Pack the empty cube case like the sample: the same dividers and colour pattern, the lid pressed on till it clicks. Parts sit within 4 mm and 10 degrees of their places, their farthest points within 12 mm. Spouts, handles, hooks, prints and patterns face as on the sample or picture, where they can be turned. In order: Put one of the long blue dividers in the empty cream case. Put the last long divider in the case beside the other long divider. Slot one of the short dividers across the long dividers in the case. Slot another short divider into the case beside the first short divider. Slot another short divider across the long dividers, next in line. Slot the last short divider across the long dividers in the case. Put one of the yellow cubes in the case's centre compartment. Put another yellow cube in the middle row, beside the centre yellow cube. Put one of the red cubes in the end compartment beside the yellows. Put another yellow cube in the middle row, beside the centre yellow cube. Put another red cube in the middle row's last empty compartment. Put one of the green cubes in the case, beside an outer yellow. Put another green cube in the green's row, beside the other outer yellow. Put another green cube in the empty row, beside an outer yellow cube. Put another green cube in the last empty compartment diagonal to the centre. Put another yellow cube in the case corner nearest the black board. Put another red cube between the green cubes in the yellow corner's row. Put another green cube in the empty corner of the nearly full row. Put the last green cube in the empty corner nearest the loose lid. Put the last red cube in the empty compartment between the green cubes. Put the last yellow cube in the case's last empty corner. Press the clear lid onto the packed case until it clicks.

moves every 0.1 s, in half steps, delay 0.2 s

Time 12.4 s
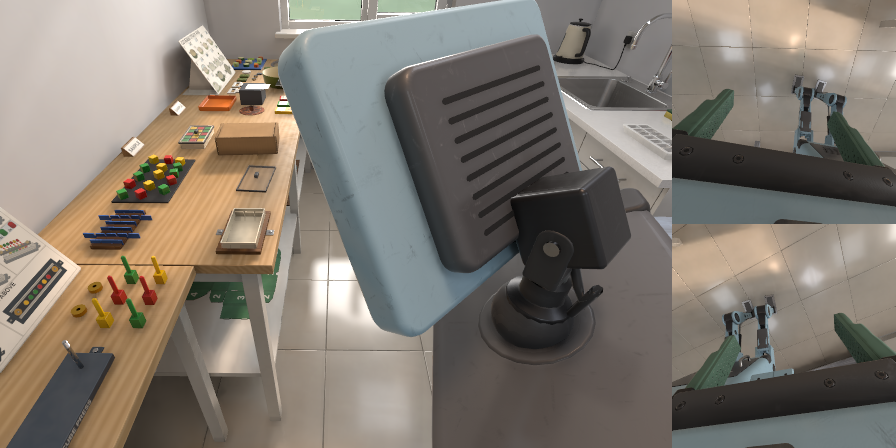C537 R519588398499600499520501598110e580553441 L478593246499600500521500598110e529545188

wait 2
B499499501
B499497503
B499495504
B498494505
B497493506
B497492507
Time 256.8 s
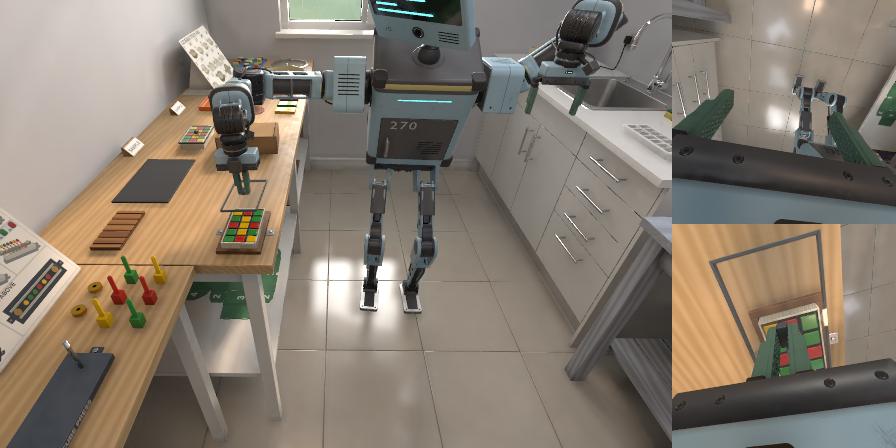C537 R435645483506600498600494497011e429592563 L648593510500600499400500506110e698545570

R501518432
R499522462498498500500
R499522486
R498514498
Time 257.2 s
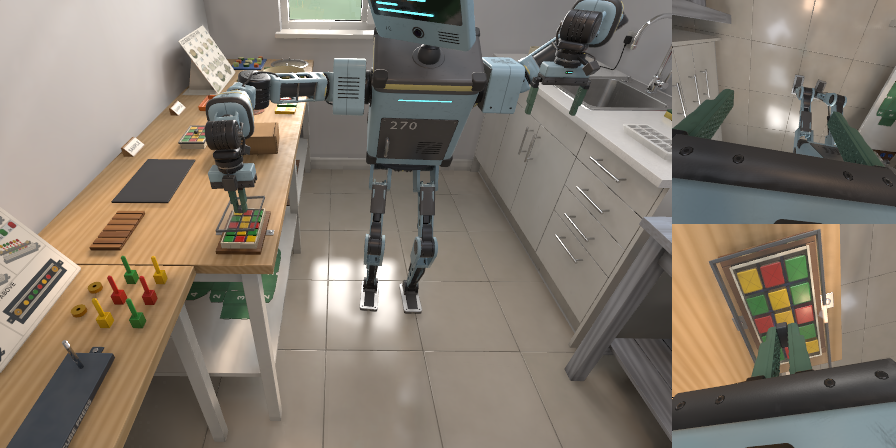C537 R436648465507600496600493499011e437590545 L648593510500600499400500506110e698545570

hold
hold
hold
R500508506
R501518508
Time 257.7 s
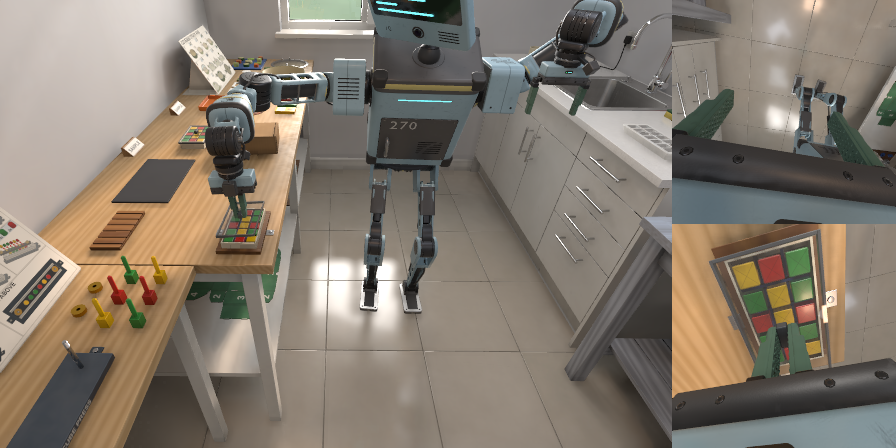C537 R435650465507600496600493499011e438591543 L648593510500600499400500506110e698545570

R498520506
R500516502
R504512498
R506506494
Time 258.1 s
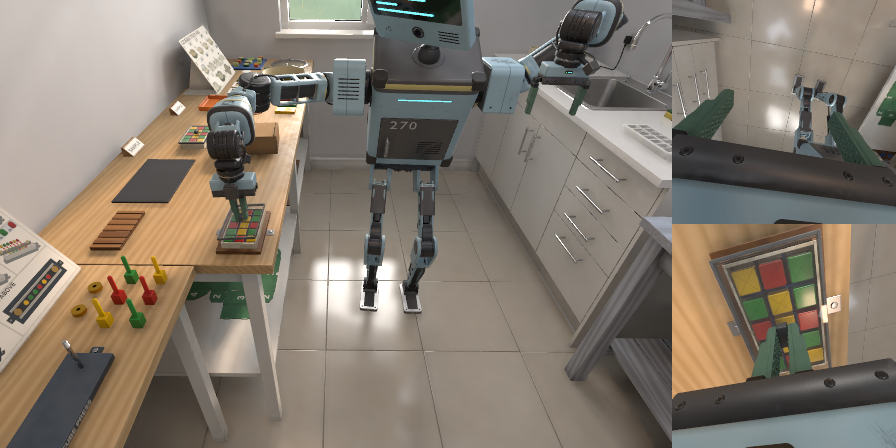C537 R435654466507600496600493499011e438592544 L648593510500600499400500506110e698545570

R506504494502502504500
R504504496504502506500
R504506498505500508500
R502506498505500508500
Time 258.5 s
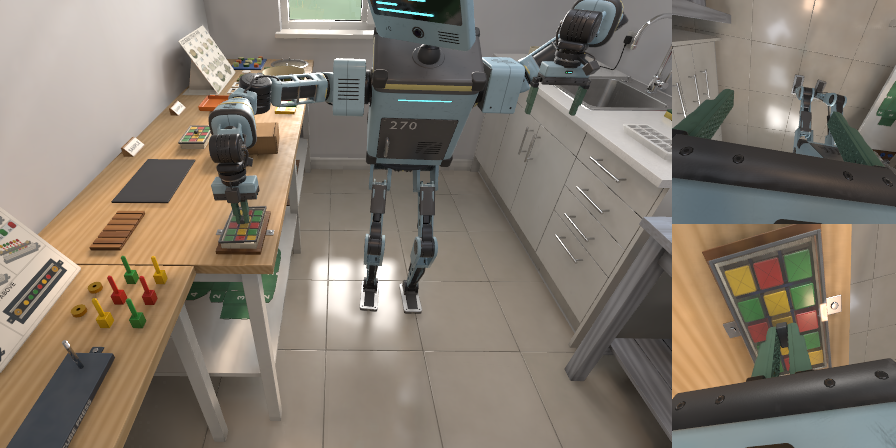C537 R436655465505600497600495499011e438592543 L648593510500600499400500506110e698545570

R500506500502500506500
R500508500
R500512500
R500518500500500500500
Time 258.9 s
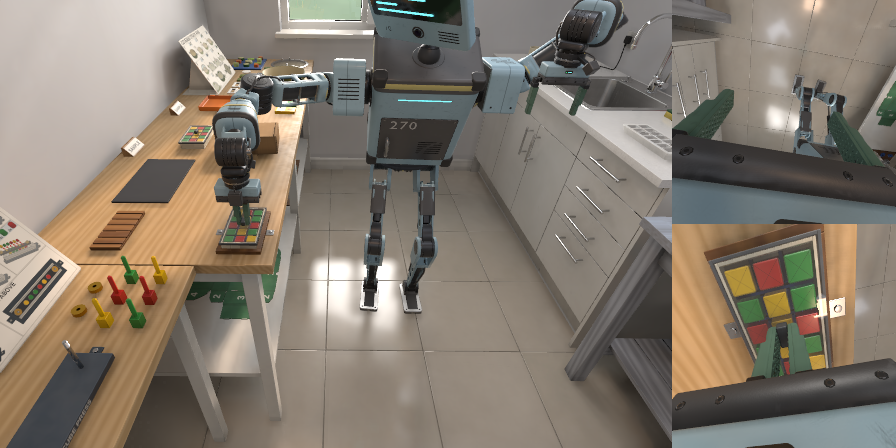C537 R436657465500600500600500499011e440592540 L648593510500600499400500506110e698545570

R500524500
R498530500
R498532500
R498532500
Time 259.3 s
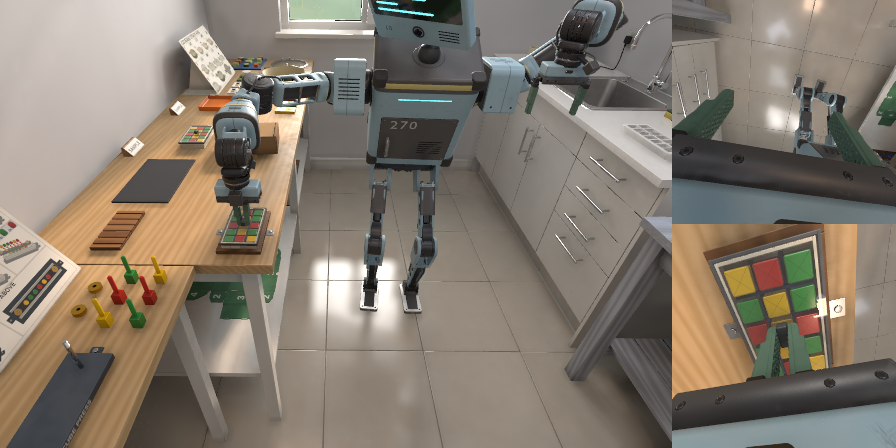C537 R436657465500600500600500499011e440592540 L648593511500600499400500506110e698545569

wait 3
R500518500
R500506500
R500498500
R500490500
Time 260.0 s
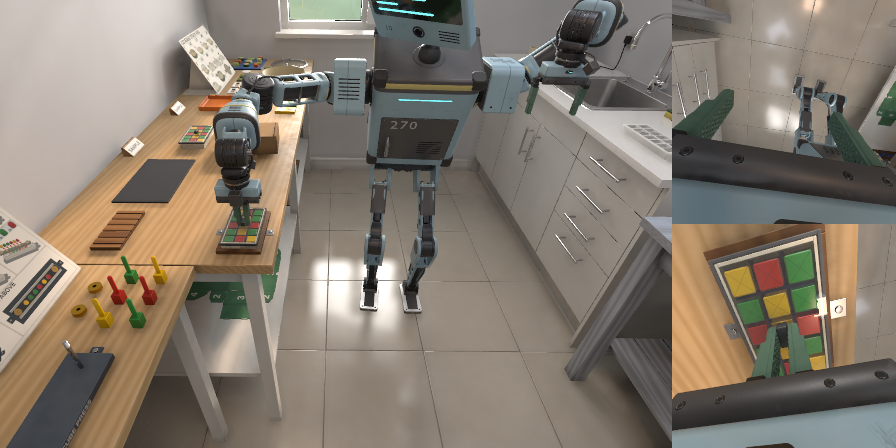C537 R436657465500600500600500499011e440592540 L648593511500600499400500506110e698545569

hold
hold
hold
hold
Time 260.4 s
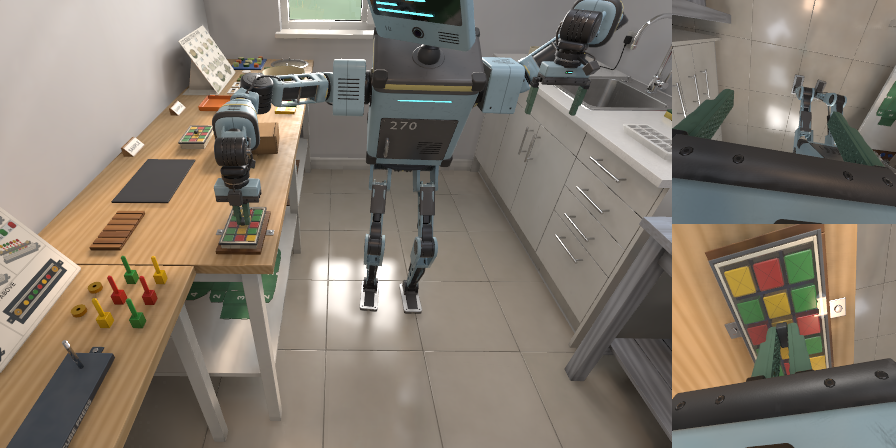C537 R436656465500600500600500499011e440591541 L648593510500600499400500506110e698545570

R500500500
R500504500
R500504500
R500502500500500500515
hold
